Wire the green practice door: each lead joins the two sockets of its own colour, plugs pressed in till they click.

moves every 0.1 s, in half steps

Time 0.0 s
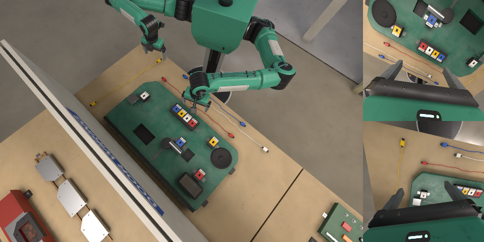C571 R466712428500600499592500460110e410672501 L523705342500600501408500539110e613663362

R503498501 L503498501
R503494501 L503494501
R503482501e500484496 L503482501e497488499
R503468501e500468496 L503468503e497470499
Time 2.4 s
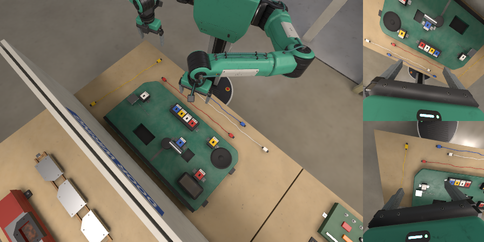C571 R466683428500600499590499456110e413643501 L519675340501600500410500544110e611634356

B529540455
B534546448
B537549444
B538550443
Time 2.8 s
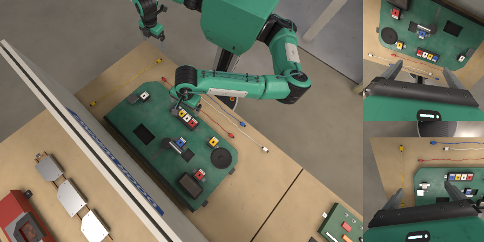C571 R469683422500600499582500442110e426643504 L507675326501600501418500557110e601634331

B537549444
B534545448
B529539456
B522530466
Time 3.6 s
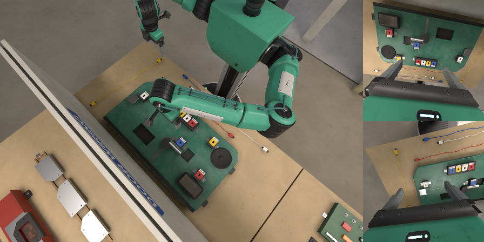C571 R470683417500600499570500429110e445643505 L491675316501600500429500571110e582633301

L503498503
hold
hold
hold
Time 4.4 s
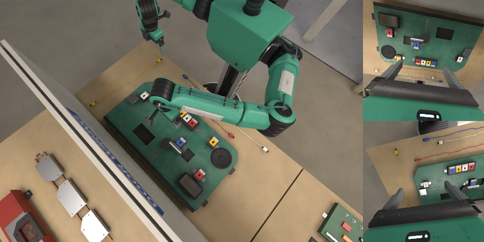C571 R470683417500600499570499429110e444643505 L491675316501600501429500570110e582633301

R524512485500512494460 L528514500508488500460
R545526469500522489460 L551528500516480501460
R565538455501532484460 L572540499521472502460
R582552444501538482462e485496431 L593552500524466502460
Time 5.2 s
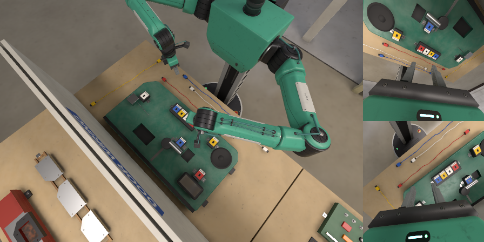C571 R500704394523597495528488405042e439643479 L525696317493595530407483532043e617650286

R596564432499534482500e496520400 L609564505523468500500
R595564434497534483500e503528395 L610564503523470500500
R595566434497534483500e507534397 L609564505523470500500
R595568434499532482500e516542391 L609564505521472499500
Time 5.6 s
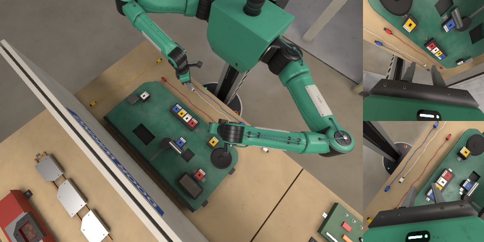C571 R521718379534593488502486401042e440648456 L549711317484589542402480506043e647660287

R594568432500532483500e522544391 L607564506521472499500
R592568434499532484500e530548394 L606564505521472501500
R592570434497532483500e537558398 L607564506521470501500e621520560
R592568434497534483500 L607564506520470500500
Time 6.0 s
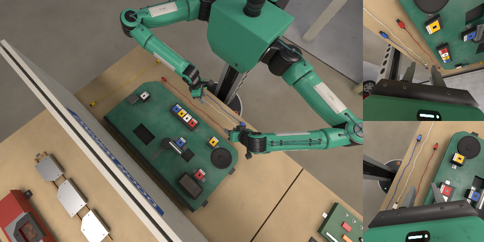C571 R541733364541589479477488403042e446658433 L572725317474582552404481482043e675667298

R591568435497534483500 L606564507520472500500
R588572435499532484500 L607568506521472499500
R588572435499532484500 L606566505523470500500
R585570438497532483500 L603566505523470500500
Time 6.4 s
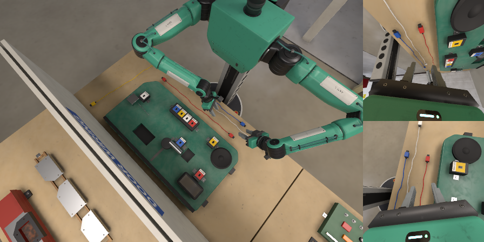C571 R560749350546583469454493412042e456676415 L595739318461572557411485458043e696667315

R581570442497532483500e560604455 L602566506521470499500
R571568447499530484500e562602466 L599564506521468499500
R562564452499526487500 L596564506523468500500
R550556462499520490500 L583558505520472500500
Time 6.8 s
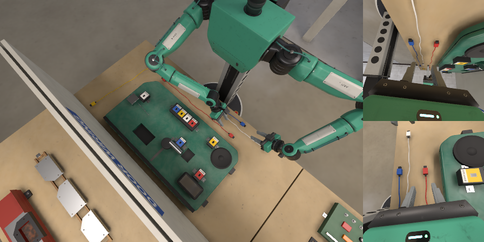C571 R575763339548578460436499423042e469697407 L616754319448563558423495436043e707664327

R535548473497516494500 L566550505517476500500
R520532483 L544534504511484500500
R510520493499504499500 L525520503507490499500
R503508497 L511506503
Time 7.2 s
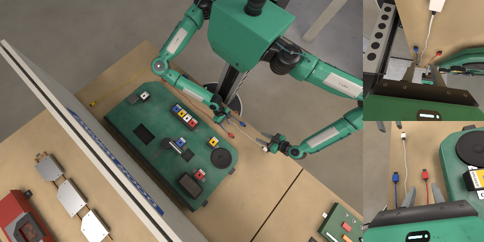C571 R579770335547577457432500427042e475708406 L625761318441558556431500428043e708663330

hold
hold
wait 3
R499496504 L499496504
L497496506
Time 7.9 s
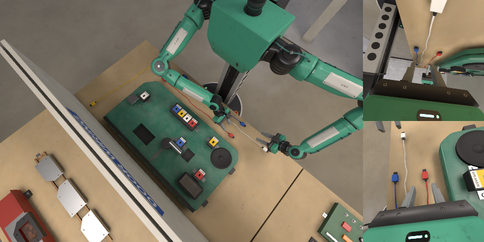C571 R579770335547577456432500427042e476708406 L625760319442559556431500428043e708663330

hold
L500498503
R500498503
R501498501500500500492
R507502496
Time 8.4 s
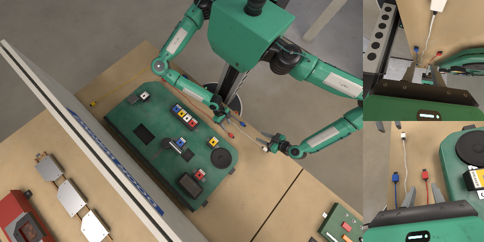C571 R579769335547577456432500427036e476708406 L625760319442559556431500428043e708663330

R513506487
R524514476e530502476
R531520466500502500500e543506469
R533526465
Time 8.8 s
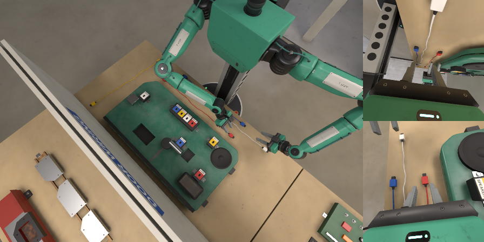C571 R584773329547577456432500427034e481709402 L625760319442559556431500428043e709663330

R527530470
R517534480
R509536492
R504530499
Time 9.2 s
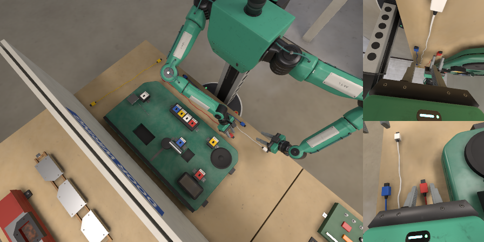C571 R588780324547577456431500427034e488713400 L625760319442559556431500428043e709663330

R503518500
hold
R500500503
R500498503499500501466
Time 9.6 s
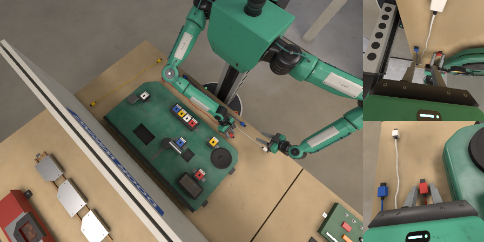C571 R588783324547577456431500427034e489715400 L625760319442559556431500428043e709663330

hold
hold
R500498503
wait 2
R497488503501502499500 L500494500
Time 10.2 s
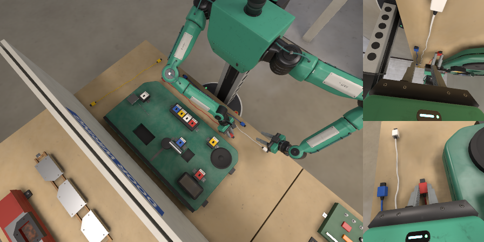C571 R588783324546577456431500427021e490715400 L625760319442559556431500428043e709663330

R496472504503504497500 L501490499
R489450506506510494500e482478499 L501486496
R482434507511516489500e472474503 L501482493
R475422508520528480500e465480513 L501482490
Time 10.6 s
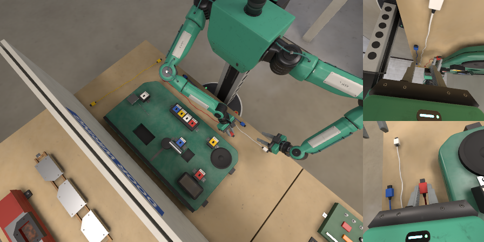C571 R586773325547577456426507433021e485711400 L625758317442559556431500428043e709663331

R467422510527538473500 L503484489
R462428513530542470500 L501492493
R459438513534546469500 L500498497
R456446513535548468500 L500500500
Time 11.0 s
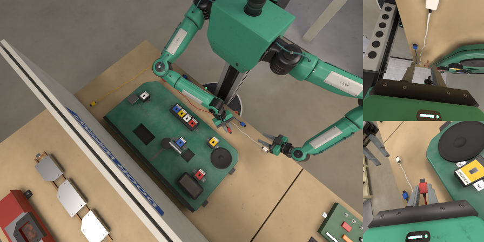C571 R578758327550576458415536462021e477711407 L625756315442559556431500428043e709662331

R455452514534548466500
R453458515534548466500e472514539
R453462515535548468500
R455466514534548469500
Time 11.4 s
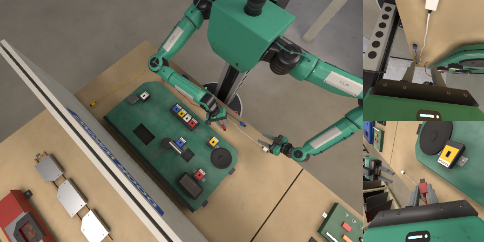C571 R568749330554573459421562506021e470715416 L625756315442559556431500428043e709662331

R455470514534548469500
R453472513533546468500
R452474514533546468500
R452478514534546469500
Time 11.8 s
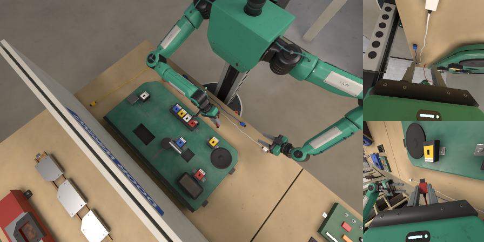C571 R557743332557570457447571546021e466719426 L625756315442559556431500428043e709662331

R453480515534546469500
R453482515534546469500e486512540
R453484515534548469500e486510540
R453488515534548469500e489514540
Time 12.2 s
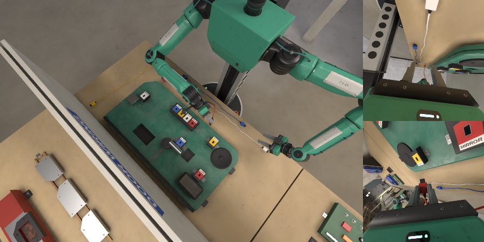C571 R547740335558567454486564576021e463722435 L625756315442559556431500428043e709662331

R452490514533546468500e491516540
R453492513533546468500
R453496513535548468500
R455500514535548468500
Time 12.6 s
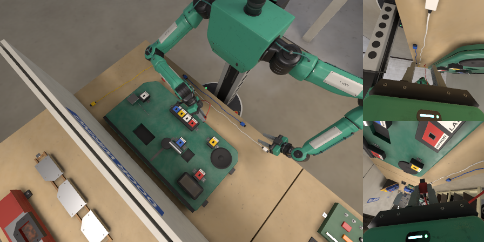C571 R537738338557565450528541587021e462726444 L625756315442559556431500428043e709663331

R453506515534548469500
R455514514531546469500
R459522513528542472500
R467528510523532477500
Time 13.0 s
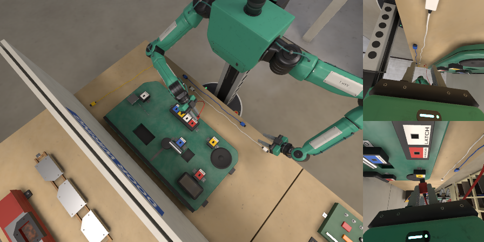C571 R527741340555564446563511577021e462730453 L625756315442559556431500428043e709663331

R475530508517522486500
R484526507509512492500
R491518506503504497500
R496508504
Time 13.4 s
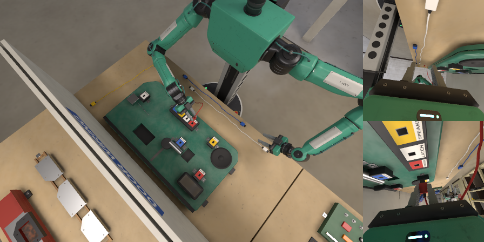C571 R523747341554564446571499570021e463732457 L625756315442559556431500428043e709663331

hold
hold
hold
R499506501499500499500
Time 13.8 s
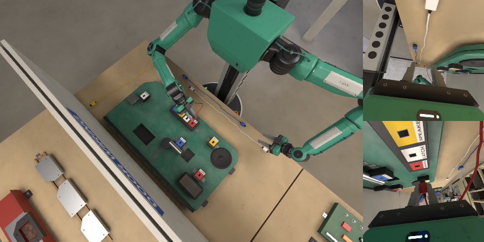C571 R523748341554564446571500571021e463732457 L625756315442559556431500428043e709663331

R497516497497500497500
R496528496494500494500
R494536497493500493500e510514513
R494536497493500496500
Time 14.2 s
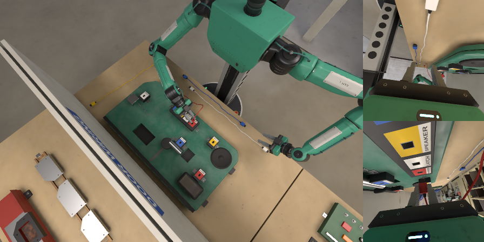C571 R522755340557560443571500571021e465735459 L625756315442559556431500428043e709663331

R496530499494500497500
R500526500
R500520503
R500514503
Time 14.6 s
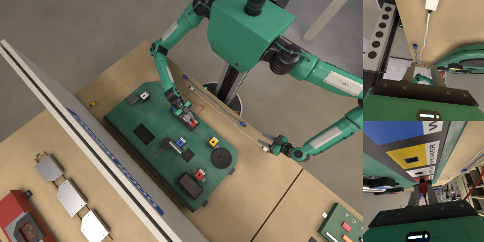C571 R522759340558558442571500571021e467737461 L626756315442559556431500428043e709663331

R500516503
hold
hold
R500512503
R500508503
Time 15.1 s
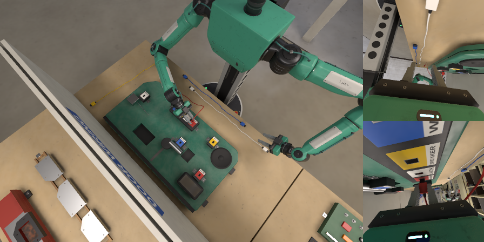C571 R522759340558557442571500571021e467737461 L626756315442559556431500428043e709663331

R500500503
R500490503
R500480503
R500474503
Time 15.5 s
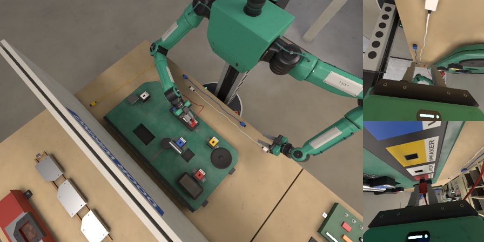C571 R522757340557559443571500571021e466736461 L625756315442559556431500428043e709663331

R500480503
R500486503
R500492503
hold
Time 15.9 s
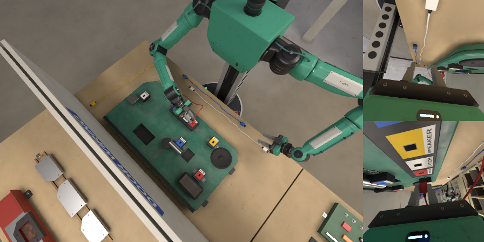C571 R522754340557559443571500571021e466735460 L625756315442559556431500428043e709663331

hold
R501504501
R501510501501500499500
R501516501
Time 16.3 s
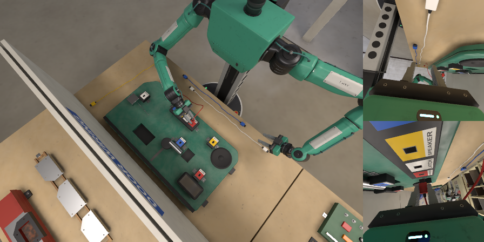C571 R522756339557559443571499571021e466736460 L625756315442559556431500428043e709663331

R501518501
R501518501
R500518503
R500514503
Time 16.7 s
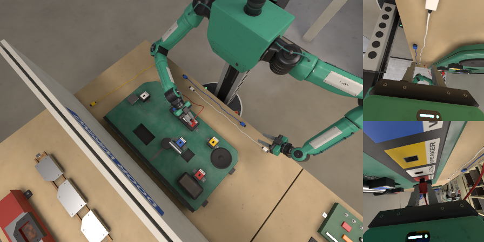C571 R522759339558558442571500571021e467737460 L625756315442559556431500428043e709663331

R500516503
hold
hold
R500512503
R499508504
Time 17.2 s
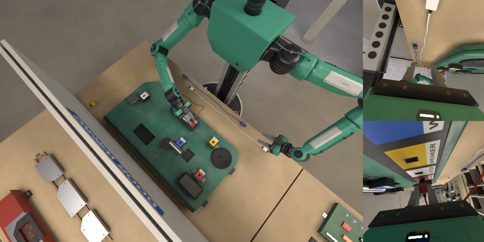C571 R522759339558557442571500571021e467737461 L626756315442559556431500428043e709663331

R499498504
R499490504
R497480506
R499476507
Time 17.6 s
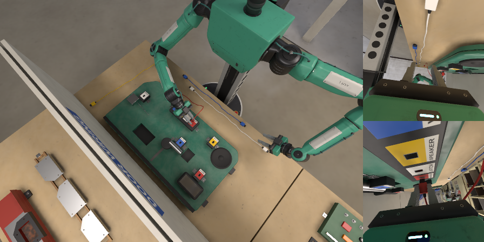C571 R522757339557559443571499571021e467736460 L625756315442559556431500428043e709663331

R500480506
R500484503
hold
hold
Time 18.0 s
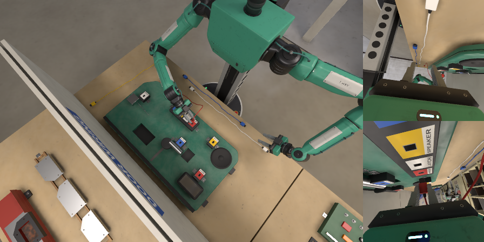C571 R521754340557559443571499571021e466735460 L625756315442559556431500428043e709663331

hold
hold
R500504503
R499512504499498499500
R499518504
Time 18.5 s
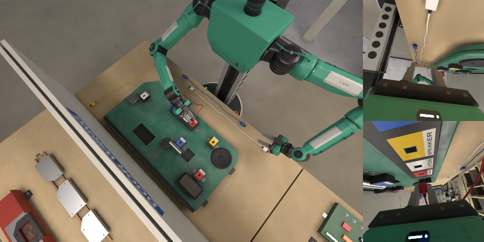C571 R521756340558558443570499571021e466736461 L625756315442559556431500428043e709663331

R499520504
R500520506
R500518503
R500512503
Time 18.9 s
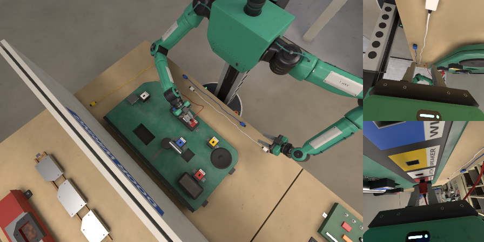C571 R521760340559558443570499571021e467737462 L625756315442559556431500428043e709663331

R500512503
hold
hold
R500514503503500503500
R500520503
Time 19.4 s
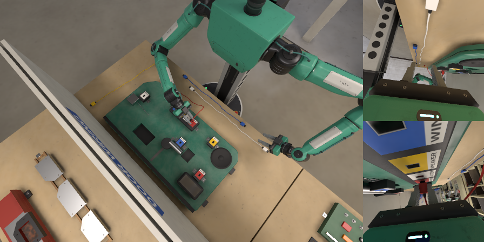C571 R521760340558557443570499571021e468738462 L626756315442559556431500428043e709663331

R500530503504500504500
R500536503506500506500
R500536503
R500530503
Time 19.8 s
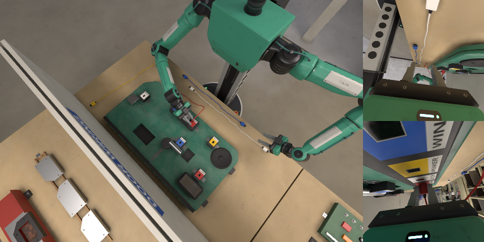C571 R521762340558558443570500571021e468738462 L626756315442559556431500428043e709663331

R500520503e499496496
R499512504504500501500
R499502504503500500500
R499494504501500499500
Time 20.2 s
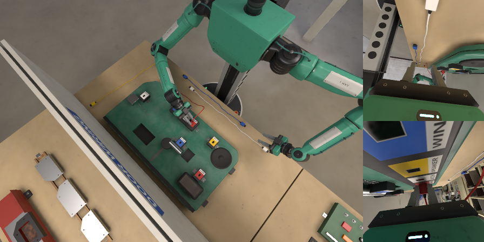C571 R521762340558558443570500571021e467737462 L625757315442559556431500428043e709663331

R499492504
hold
R499492504499500499500
hold
hold
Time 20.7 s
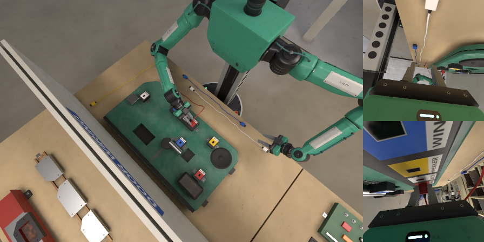C571 R521762340558559443570499571021e467737462 L625756315442559556431500428043e709662331

L503500503493506499500
R499494504499500499521 L504500499484514496500
L507502493473526493500
R499496504 L509504486460536491500e499504499
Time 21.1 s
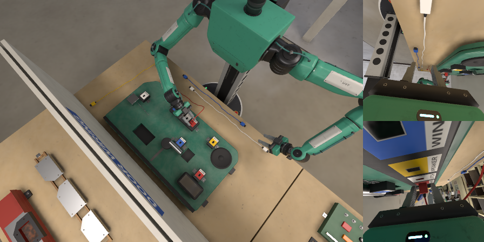C571 R521762340558558443570499571042e467737462 L626757314449566555423495436043e709662331

R499498504 L507506479452546491500
R496496507 L504506470448552493500
R486486514 L496504465446554494500
R476476524 L487502462446556497500
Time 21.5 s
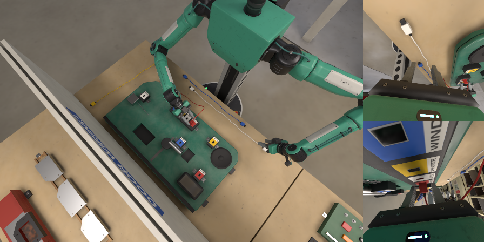C571 R520761342558558443570499571042e466737463 L627758308471587541406481473043e708662330

R463458537 L479498459448558501500
R452446548 L469494457450558504500
R438438553501496507500 L456490459450560507500
R428438552501492516500 L446486460450560510500
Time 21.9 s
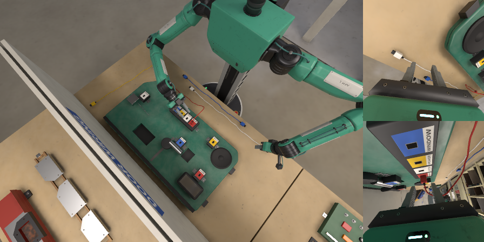C571 R510750351557559444570500572042e460730472 L620758298481597516406477524043e706663326

R414448546500486528500 L435482466453562513500
R401462542500480540500 L425480473455562514500
R387478536501476547500 L418476483455564517500
R378490533503474551500 L412472491457566520500
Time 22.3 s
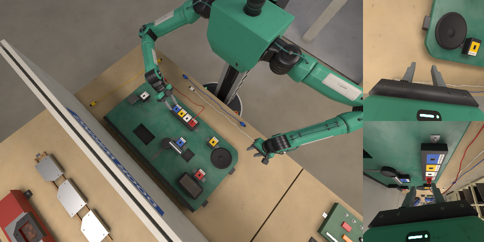C571 R489742360546574451557517580042e450717478 L605754292472596494431484571043e702664321

R373498533503476551500 L405468504459566521500
R370502533501476550500 L401468514459566521500
R368506532501476550500 L399466529460566522500
R367506531501478550500e484458518 L399464541462566524500
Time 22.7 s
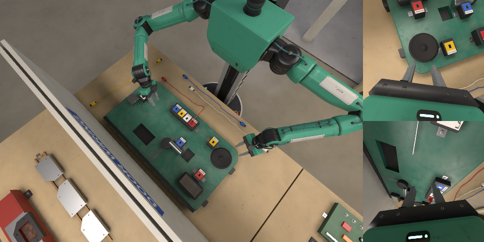C571 R461742367524588459532533589042e445706482 L584748294451586486476502597043e696667315

R367508531503478548500e486460520 L401464553463566525500
R366510532503478548500 L405464563465566527500
R366512532501478547500 L411466575465566527500
R367510531501478547500 L416466583463566528500e459512464
